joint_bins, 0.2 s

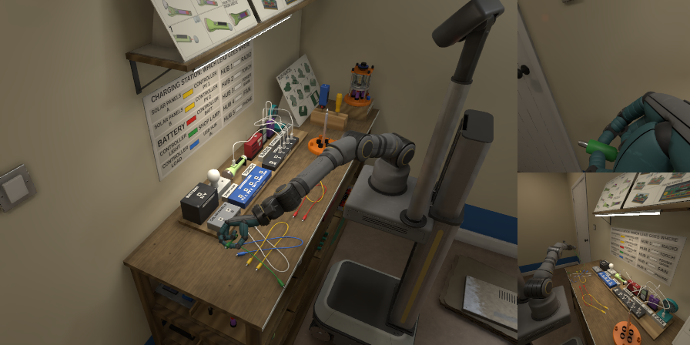R joints -61 59 14 46 114 -24 -50, 380 671 249, -2 83 -55, 100 2 0, 2, tips 14 28 91, 16 46 92, 6 38 52. Torso joints 573. Base. Camera -6 1222 1002, 37 -71 -60, -89 -46 0

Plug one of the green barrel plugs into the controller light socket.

138 122 148 121 140 120 99 1 128 127 129 128 128 129 128 128 128 128 128 128 128
